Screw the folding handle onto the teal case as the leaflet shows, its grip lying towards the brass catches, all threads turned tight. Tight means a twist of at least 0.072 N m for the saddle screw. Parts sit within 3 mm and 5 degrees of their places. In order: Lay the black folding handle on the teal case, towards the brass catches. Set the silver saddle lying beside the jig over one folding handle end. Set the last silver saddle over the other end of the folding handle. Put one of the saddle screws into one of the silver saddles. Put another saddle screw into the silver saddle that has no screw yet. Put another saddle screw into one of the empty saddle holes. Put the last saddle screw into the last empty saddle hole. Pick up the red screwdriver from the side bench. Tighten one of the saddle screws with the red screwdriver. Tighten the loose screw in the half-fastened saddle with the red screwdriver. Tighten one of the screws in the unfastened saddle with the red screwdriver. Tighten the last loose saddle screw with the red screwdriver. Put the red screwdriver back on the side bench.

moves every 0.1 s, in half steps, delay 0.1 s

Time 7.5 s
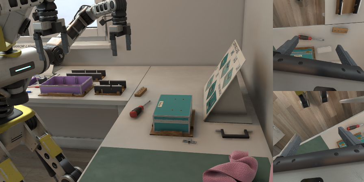C520 R420555512500600500551499586110e376513456 L478572582500600500550500586110e433531636

hold
R500496500 L500496500
R500482500e500482500 L500482500e500482500
R500466500e500464500 L500466500e500466500
R500454500e500456500 L500454500e500454500
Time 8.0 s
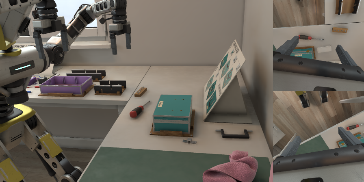C520 R420552512500600501551499586110e376512456 L478569582500600500550500586110e433530636

R500448500e500456502 L500448500e498452498
R500448500e500456502 L500448500e498454498
R500458500e500458500 L500456500e500458500
R500460500e500458500 L500460500e500458500
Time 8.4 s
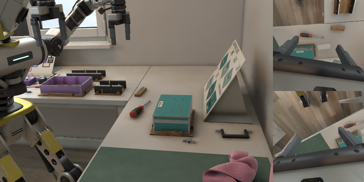C520 R420542512500600500551499586110e376502456 L478558582500600500550500586110e433520636

R500460500e500458500 L500462500e500460500
R500460500e500460500 L500462500e500460500
R500470500e500462498 L500470500e502466502
R500486500e502474496 L500484500e502478504
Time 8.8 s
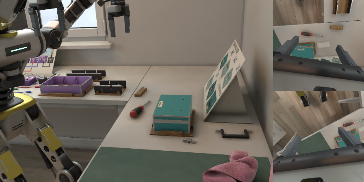C520 R420533512500600500551499586110e376493456 L478549582500600500550500586110e433511636

hold
hold
hold
hold
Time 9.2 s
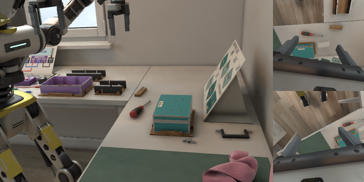C520 R420532512500600500551499586110e376490456 L478549582500600500550500586110e433508637

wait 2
L500500502500498500500
L500500506498496500500
L500502512496496500500
L500502514496494500500e490508512
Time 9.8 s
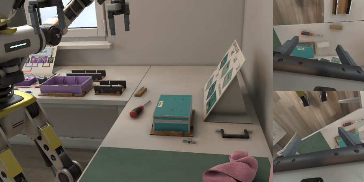C520 R420532512500600500551499586110e376490456 L478548582500600499549500587110e433509637

L498504516496492500500e486506512
L498504518494490500500e486512516
L499506522492490502500e488520518
L499508522492490502500e489522520
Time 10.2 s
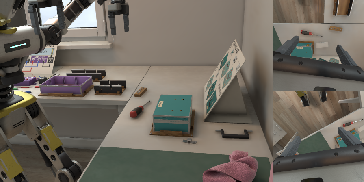C520 R420532512500600501551499586110e376490456 L478549586500600495544504590110e431511640

L499510522492488502500e489524520
L499514520490488502500e489528520
L496516518488488504500e491534520
L496518514488490504500e493536520
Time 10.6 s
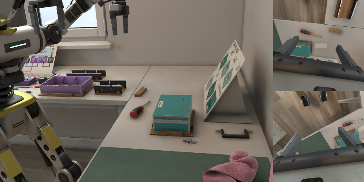C520 R420532512500600501551499586110e376490456 L478552590499599488536511593110e428517645

L496520510488490504500
L496522506488492506500
L498524500486494506500e502542512
L498526492486494506500e506546510
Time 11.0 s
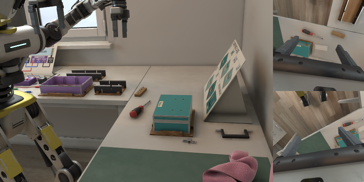C520 R420532512500600500551499586110e376490456 L477556593497598479529521593110e427525649

L498524484486496508500e514546504
L495522478488500508500e518544500
L497522472488502506500e520544497
L497520466490504506500e524540493
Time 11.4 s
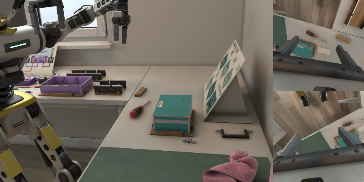C520 R420532512500600500551499586110e376490456 L477561590492595469525532591110e429535650

L497516460492506506500e530536487
L497512454494508504500
L495508452494508502500
Re500498500 L495504450496510502500e533516477
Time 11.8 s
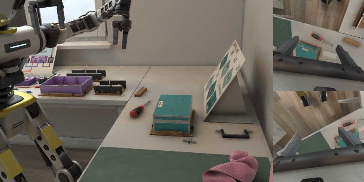C520 R420532512500600500551499586110e376490456 L476565581487592463527539588110e436543647

L495500448500510500500e537508473
Re500498498 L495496444502512498500e541498467
Re500502500 L493494448504512498500e537492469
L491490454506512496500e531486467
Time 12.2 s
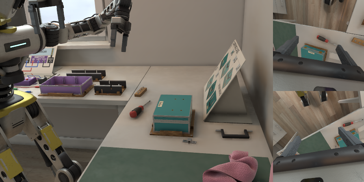C520 R420532512500600500551499586110e376490456 L475565570484592464534540585110e444545642

L491488458508512494500e531480467
L493488460510510494500e529474467
L493488464510510494500e525472469
L493486470510508494500e521466469
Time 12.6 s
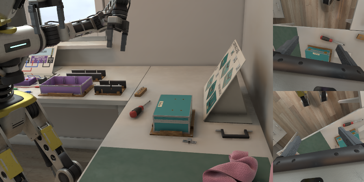C520 R420532512500600500551499586110e376490456 L473563561484594471542533584110e451541635

L495486474512508492500e515460474
L497486478514506492500e513460474
L498486482514506492500e509460476
L500488488514504494500e505460478
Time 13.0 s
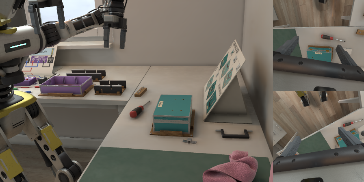C520 R420532512500600500551499586110e376490456 L472560555489597480549523584110e454533629

L500488492512502494500e501460480
L502488494512502494500e500462482
L504486496512500492500e498464484
L504488498510500494500e496468486
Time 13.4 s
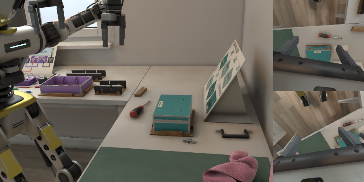C520 R420532512500600500551499586110e376490456 L472557553493599490552512585110e455524624

L502490502508500494500e494472490
L502490502508498494500e494474492
L504492502508498496500e496478492
L504494502506498498500e496484494
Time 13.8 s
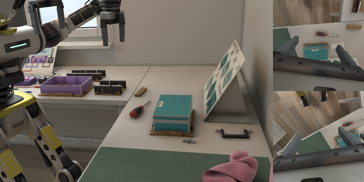C520 R420532512500600500551499586110e376490456 L472555553498600497551504586110e454518622

L502496502e496490498
L500496500502500498500
L500498500
hold
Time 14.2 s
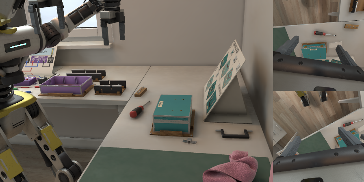C520 R420532512500600500551499586110e376490456 L473554553499600500551501586110e453515621

hold
B501500501
B506500507
B516500520
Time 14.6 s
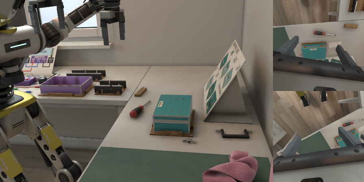C520 R420532512500600500551499586110e376490456 L473553553500600500551500586110e453515621

B529501534
L504502500 B540502547
B548503558
R502500502 L500500502 B555503567
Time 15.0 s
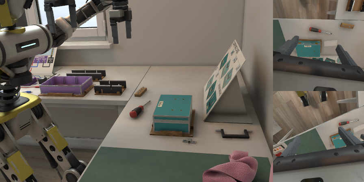C520 R435532513500600501540499592110e394490453 L483553560500600500541500591110e456515624

L500500502 B559503572
B561504574
B561504573
R500500502 B558504569
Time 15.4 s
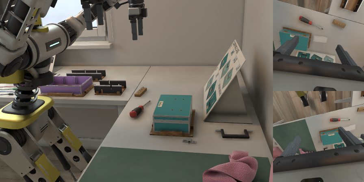C520 R463532521500600501520499598110e435490453 L500553577500600500520500598110e459515633

B552504563
B544503554
B534502543
B523501529
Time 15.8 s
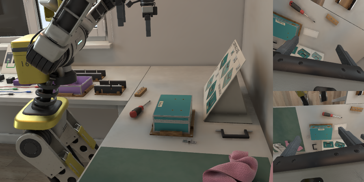C520 R485532531500600500502500600110e472490460 L511554593500600500502500600110e461515641

B512500515
R498500498 L498498498
hold
L500500498
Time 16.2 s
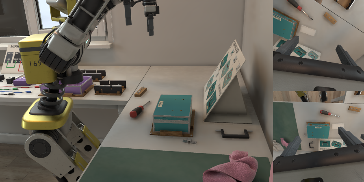C520 R490532534500600500498500600110e482490463 L513553597500600500498500600110e461515644

R500500500
hold
hold
R504504498500500500460
R530528485500502496460
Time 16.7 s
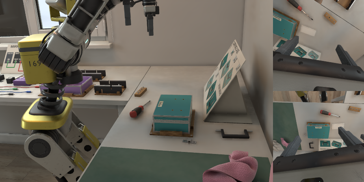C520 R489532534500600501498499600110e482490463 L513554597500600500498500600110e461515644

R555556471500504494460
R573574462498504492470
R579578458498504490500e523534465
R581580458498504490500e521534465
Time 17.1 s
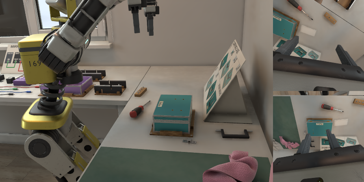C520 R500543529504600500500500600040e486495458 L513554597500600500498500600110e461515644

R581580458500504490500e521536467
R583580458500504490500e521538471
R581580456500506490500
R581580458498506488500
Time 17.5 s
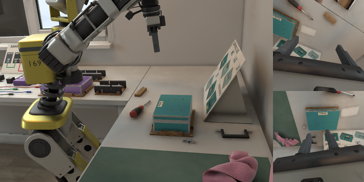C520 R517560519511599499503501600040e491503451 L513553597500600500498500600110e461515644

R583580458498504488500
R583580458500504490500
R581580458500506490500
R583580458500506488500e516540494
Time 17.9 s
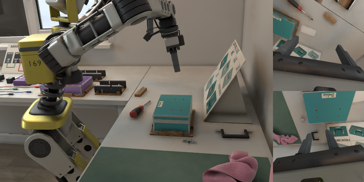C520 R535578510518598497507502600040e496513447 L513554597500600500498500600110e461515644

R581578460500504488500
R577572462500504490500
R567564466500504492500
R541538479500502494500
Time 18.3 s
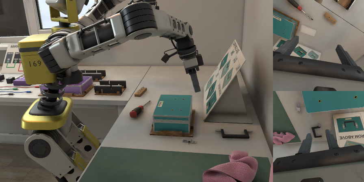C520 R552595501525597496510502599040e499522446 L513554597500600500498500600110e461515644

hold
hold
hold
hold
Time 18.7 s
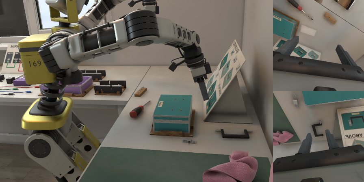C520 R557600498527596495511502599040e501526446 L513553597500600500498500600110e461515644

hold
hold
R500498502
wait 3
R518518490500502498500
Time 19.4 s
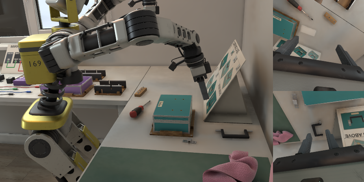C520 R557600498527596496511501599040e501526446 L513554597500600500498500600110e461515644

R538538481500502494500
R555558471500502492500
R565566466500504492500
R569570462500504492500
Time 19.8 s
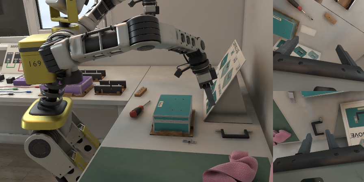C520 R564607495530595495513501599040e502531447 L513554597500600500498500600110e461515644

R569568464500504492500
R561558468502504492500
R547546477502502492500
R526524487
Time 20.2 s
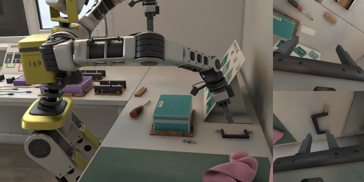C520 R578621487535593494516500599040e505542451 L513554597500600500498500600110e461515644

R508508496
hold
R500500500
R500504500
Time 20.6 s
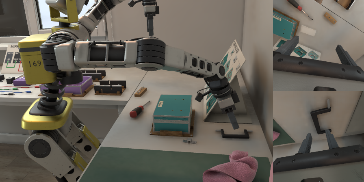C520 R582624486537593494516500599040e506546452 L513554597500600500498500600110e461515644

R502522498
R502540498498502500500
R502544498
R504536500
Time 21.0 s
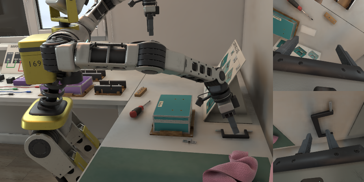C520 R582630485537593493517500599040e506548454 L513554597500600500498500600110e461515644

R504528500
R502522500
hold
hold
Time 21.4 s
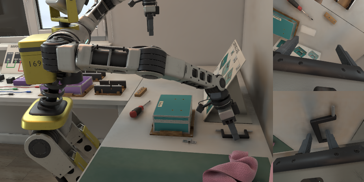C520 R583635485537593493517500599040e506553456 L513554597500600500498500600110e461515644

R500500500
R500500500500500500460
hold
hold
hold
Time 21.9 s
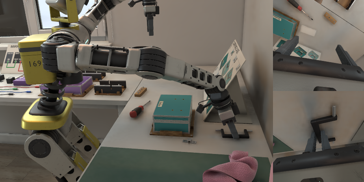C520 R583636485537593493517500599015e506553456 L513554597500600500498500600110e461515644

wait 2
R500482500
R498464500500502500500
R488450506502512502500e502458494
R474444519504526506500
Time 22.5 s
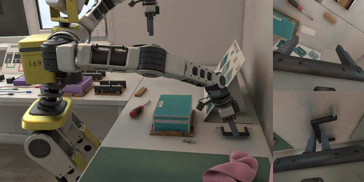C520 R583632485537593493517500598015e506551455 L513554597500600500498500600110e461515644

R457430531506546510500
R439418544508564512500
R425418552506574510500
R415430556502576510500
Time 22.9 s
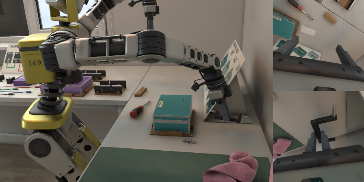C520 R574617491528595487548498588015e506539456 L513554597500600500498500600110e461515644

R408450564500576508500
R402470571498576506500
R400490573496576504500e500478560
R400502573492574502500
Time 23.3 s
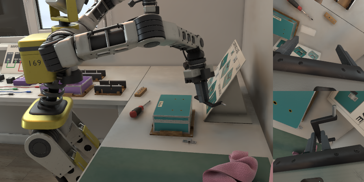C520 R554606505513596476587500549015e506530463 L513554597500600500498500600110e461515644

R400514573490572500500
R404518571490568498500
R417520558490556496500
R437516546490542498500
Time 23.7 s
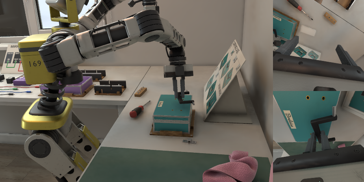C520 R533608520497594467600502497015e506529478 L513553597500600500498500600110e461515644

R465510525494524500500
hold
hold
hold
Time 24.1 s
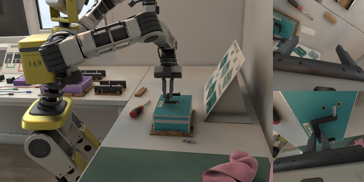C520 R525610526491593463597500477015e505531485 L513554597500600500498500600110e461515644

hold
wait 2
R502502500
hold
R500500500
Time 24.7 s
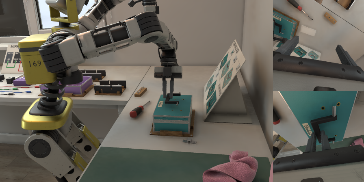C520 R525610526491593464597500478015e505531485 L513554597500600500498500600110e461515644

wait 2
R498512498500502498500
R496522498
R498524500
R500520500
